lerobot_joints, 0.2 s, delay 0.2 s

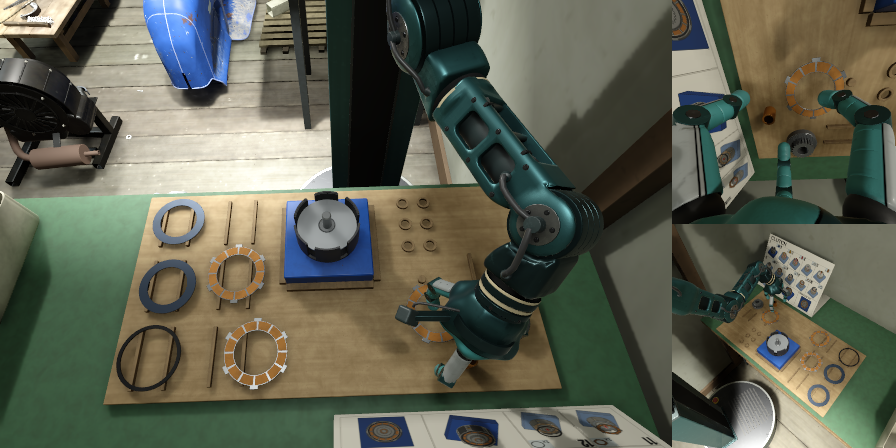R joints -35 25 66 -33 -67 -122, 504 229 906, -1 -1 -100, -96 28 0, 89, tips 0 -53 153, 46 26 153, -45 26 152. Torso joints 831. Base. Camera 645 93 1450, -45 -12 -89, -24 97 -1
{"j1.pos": -35.0, "j2.pos": 24.8, "j3.pos": 65.6, "j4.pos": -33.1, "j5.pos": -67.0, "j6.pos": -122.1, "grip.pos": 60, "thumb_x.pos": 0.0, "thumb_y.pos": -53.1, "thumb_z.pos": 152.7, "index_x.pos": 45.7, "index_y.pos": 26.4, "index_z.pos": 152.5, "middle_x.pos": -45.4, "middle_y.pos": 26.2, "middle_z.pos": 152.4, "t1.pos": 830.7, "forward.pos": 0.0, "left.pos": 0.0, "turn_left.pos": 0.0}

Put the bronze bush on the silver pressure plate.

{"j1.pos": -36.7, "j2.pos": 33.1, "j3.pos": 47.4, "j4.pos": -35.6, "j5.pos": -58.2, "j6.pos": -116.0, "grip.pos": 61, "thumb_x.pos": 0.0, "thumb_y.pos": -53.3, "thumb_z.pos": 152.7, "index_x.pos": 46.3, "index_y.pos": 26.1, "index_z.pos": 152.5, "middle_x.pos": -46.1, "middle_y.pos": 27.0, "middle_z.pos": 152.4, "t1.pos": 830.7, "forward.pos": 0.0, "left.pos": 0.0, "turn_left.pos": 0.0}
